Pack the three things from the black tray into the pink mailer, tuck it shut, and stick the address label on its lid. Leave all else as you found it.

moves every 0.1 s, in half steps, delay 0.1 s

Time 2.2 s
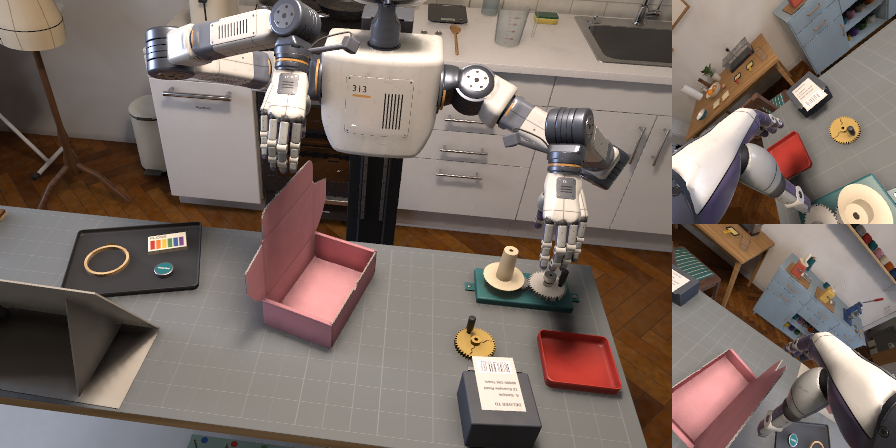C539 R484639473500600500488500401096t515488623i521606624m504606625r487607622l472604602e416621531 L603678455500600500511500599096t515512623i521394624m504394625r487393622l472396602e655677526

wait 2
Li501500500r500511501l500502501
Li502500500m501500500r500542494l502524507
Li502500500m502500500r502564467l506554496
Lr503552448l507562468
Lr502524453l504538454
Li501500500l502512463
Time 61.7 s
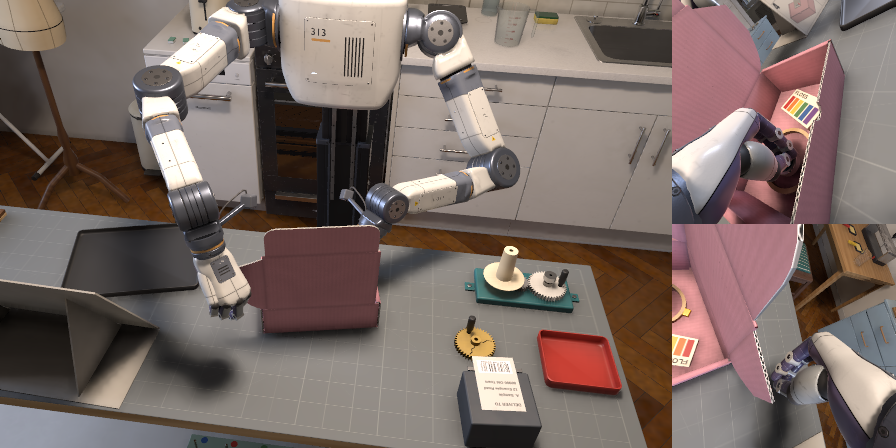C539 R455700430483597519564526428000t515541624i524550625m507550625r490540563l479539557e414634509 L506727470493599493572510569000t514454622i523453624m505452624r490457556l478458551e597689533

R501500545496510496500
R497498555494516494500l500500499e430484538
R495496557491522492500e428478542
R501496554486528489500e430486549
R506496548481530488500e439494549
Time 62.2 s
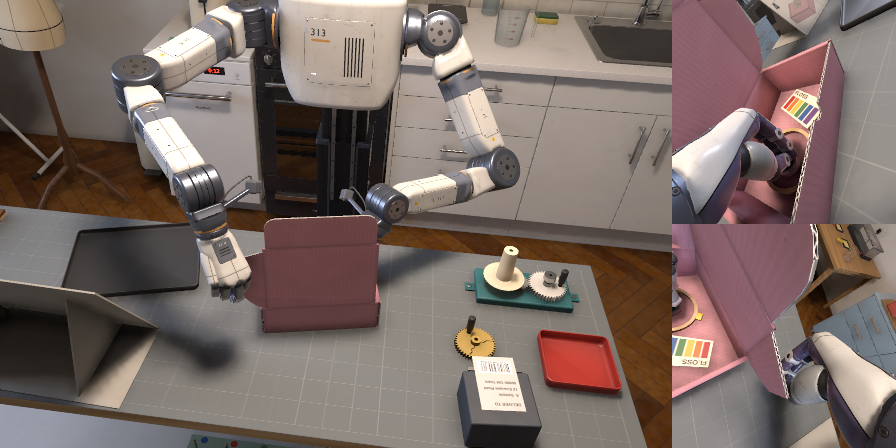C539 R455699441488598516557520420000t515542624i524550625m506550625r490541561l478540555e401631517 L506727470493599493572510569000t514454622i523453624m505452624r490457556l478458551e597689533

R512496542480532486500e451496542
R515500539479530488500e461508537
R517500534473526488500e465518536
R522500529470522488500
R524500527467516488500
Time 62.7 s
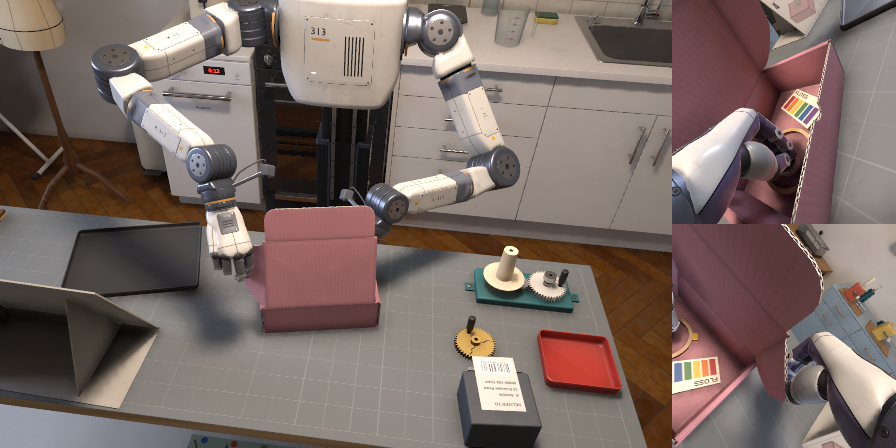C539 R458697451500600498536498407000t515542624i524550625m506551625r490541561l478540555e388632528 L506727470493599493572510569000t514454622i523453624m505452624r490457556l478458551e597689533

R529502522464512488500
R536510518462510488500t501509496i498495498m499495497
R547516512463508489500t502517493i497491497m499492496r500500499l500501499
R558522503466504492500t502520491i497490496m499490495r500501498l500501498
R566526492470502493500m499491495r500501497
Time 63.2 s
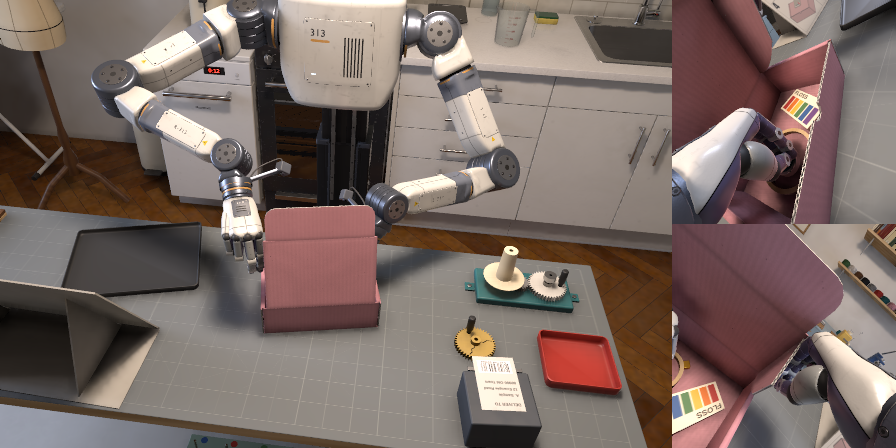C539 R465698456509594467523466409000t515543624i523550625m506550625r490541560l478540554e385645535 L506727470493599493572510569000t514454622i523454624m505452624r490457556l478458551e597689533

R560528475475506498500l500501498
R548524465480508497500r499501498e548548477
R532520461487508499500t503518492r499501498l500501499e543532475
R519514460493508499500t503516494i498493497m500493497r500501498l500501498
R511510463497506500500t501506497i499497499m500498499r500501498
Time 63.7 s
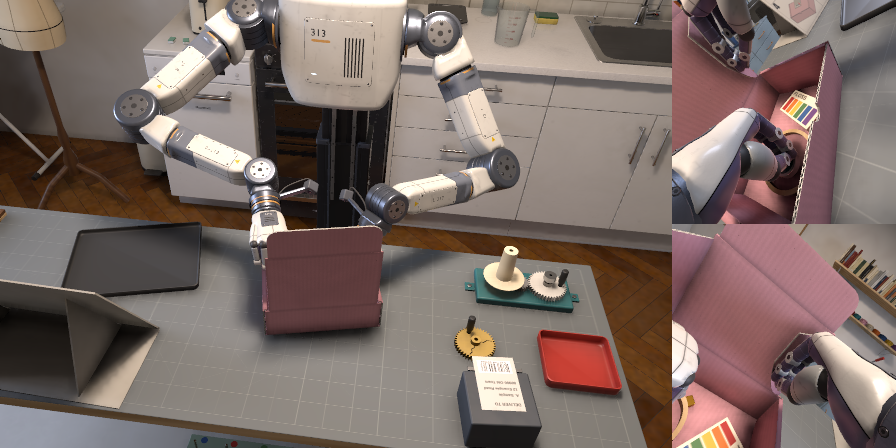C539 R478702451511585449517448416000t514544623i524548625m505549624r490543557l478542552e395660531 L506727470493599493572510569000t514453622i523453624m505452624r490457556l478458551e597689533

R508504466497504500500t500500499i500501500m501501501
R505504466497504500500r500499501l501499501
R504502470m500502500r500498503l501498503
Ri500499500r500498504
Rt500503499l501499503
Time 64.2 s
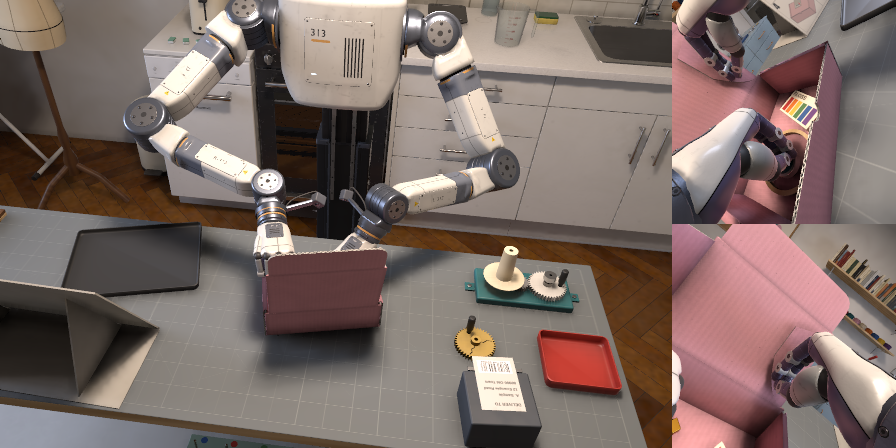C539 R480703443509584446514446417000t515541623i524549625m506548624r490542557l478541551e400662528 L506727470493599493572510569000t514453622i523453624m505452624r490457556l478458551e597689533

Rm500502501r500500502
hold
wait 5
R496502504500498500500
R485500527500494500500i500501500
R477494547501490501500e457484530
